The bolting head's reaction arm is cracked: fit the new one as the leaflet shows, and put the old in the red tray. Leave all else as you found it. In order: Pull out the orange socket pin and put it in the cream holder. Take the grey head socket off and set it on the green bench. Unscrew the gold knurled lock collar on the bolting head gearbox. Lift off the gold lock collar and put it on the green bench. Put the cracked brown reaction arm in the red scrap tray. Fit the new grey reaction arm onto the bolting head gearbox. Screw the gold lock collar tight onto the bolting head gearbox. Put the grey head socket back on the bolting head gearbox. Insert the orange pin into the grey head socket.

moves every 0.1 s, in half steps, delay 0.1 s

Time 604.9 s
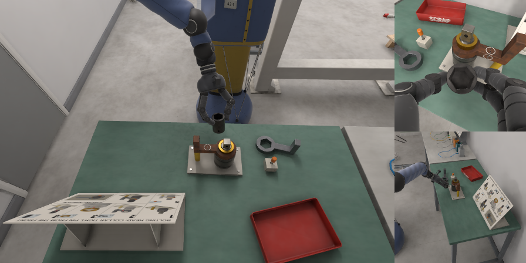C556 R515664375522571433405500469043t500467676i515532678m485533678e406553473

R500574516e475582482
R499558511e474582487
R501536507
R501518504
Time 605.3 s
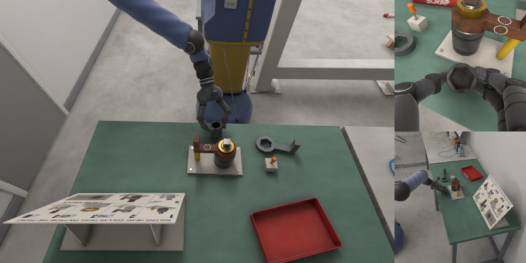C556 R514681377522571433405500469043t500467676i515532678m485533678e403568468

R502514506
R503524503t500523492i500482495m500480495
R503524503t500508498i500494499m500493499
Rt500499500i500501500m500501500
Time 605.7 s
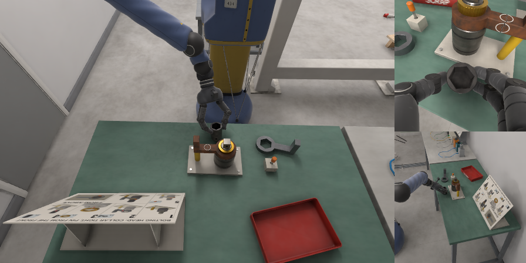C556 R515681377522570432405500469043t500467676i515532678m485533677e402571467

Rt500498500i500502500m500502500
R499506506500500500500t500497500i500502499m500504500
Rt500496500i500502499m500505500
Rt500489501i500510500m500510501
